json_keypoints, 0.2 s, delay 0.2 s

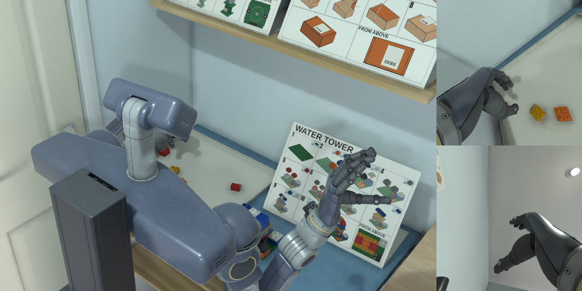R 298 -419 527, 53 -74 41, -13 41 90, 96, tips 15 -12 123, 21 106 124, 4 106 125, -13 107 122, -28 104 102. L 550 397 109, -1 -1 -100, -100 -2 1, 40, tips 15 -19 124, 24 -75 125, 6 -75 125, -10 -40 66, -22 -39 59. Base. Camera -583 -744 1229, 62 53 -58, 65 -76 1
{"right": {"points": [234.3, -330.4, 477.9, 305.6, -442.9, 474.8, 290.4, -395.7, 579.6], "thumb": [15.0, -12.1, 123.1], "index": [21.1, 105.7, 124.2], "middle": [3.9, 106.3, 125.3], "ring": [-12.5, 106.7, 121.6], "little": [-28.2, 104.4, 102.2]}, "left": {"points": [551.3, 397.4, 229.1, 520.0, 396.0, 109.4, 580.3, 397.4, 108.8], "thumb": [14.6, -19.4, 124.0], "index": [23.8, -74.8, 125.4], "middle": [6.1, -74.7, 125.0], "ring": [-9.6, -40.1, 65.8], "little": [-21.7, -39.2, 59.4]}, "base": [0.0, 0.0, 0.000]}

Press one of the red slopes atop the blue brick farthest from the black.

{"right": {"points": [230.5, -327.6, 479.2, 301.8, -440.2, 476.5, 286.3, -392.7, 581.2], "thumb": [14.9, -12.0, 123.1], "index": [21.1, 105.6, 124.3], "ring": [-12.6, 106.7, 121.6]}, "left": {"points": [565.2, 476.8, 192.1, 535.0, 475.9, 72.2, 595.3, 477.9, 72.1], "thumb": [14.8, -19.9, 124.0], "index": [23.7, -74.8, 125.4], "middle": [6.0, -74.7, 125.0], "ring": [-9.6, -40.0, 65.8], "little": [-21.5, -39.2, 59.5]}, "base": [0.2, 0.1, 0.000]}
